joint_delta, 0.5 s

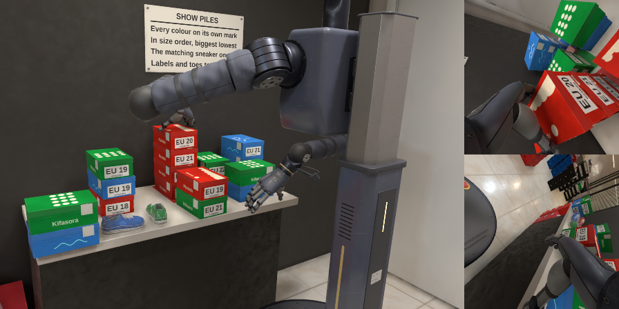R joints 25 34 -88 119 8 -51 -11, 274 9 25, 40 -4 -91, -9 99 -9, 96, tips 15 -25 115, 21 119 116, 4 120 117, -13 120 113, -27 112 96. L joints 59 48 -60 95 76 -53 -62, 622 187 254, 56 10 -82, -4 99 10, 96, tips 14 22 119, 20 -111 122, 5 -103 126, -12 -102 122, -28 -98 106. Torso joints 654. Base. Camera -664 855 508, 78 -57 -23, -58 -81 4

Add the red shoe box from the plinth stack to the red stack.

R500500500500500500500499t500500500i500500500m500501500r500500500l499502498 L497501500501499502500500t503509493i500488491m500484492r500486494l499483488 B500500500
